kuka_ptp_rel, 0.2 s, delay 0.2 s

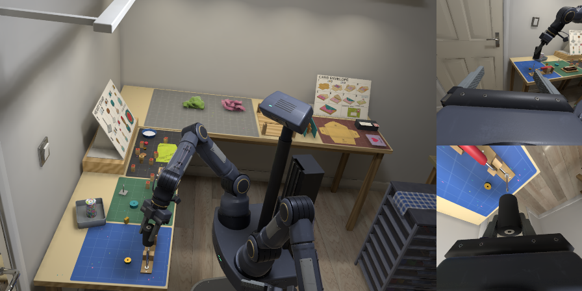R joints -19 43 38 78 -49 63 29, 505 115 200, 35 25 -90, -58 81 0, 43. L joints 94 4 3 106 67 109 43, 254 474 257, 88 -48 -7, -48 -88 -4, 110. Torso joints 416. Base. Camera 637 1183 1285, -27 -81 -53, -96 24 12

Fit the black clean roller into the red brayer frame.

R: PTP_REL {A1 0.20, A2 0.60, A3 -0.83, A4 1.47, A5 -0.79, A6 -1.99, A7 0.92}
R: GRIP(33.3)
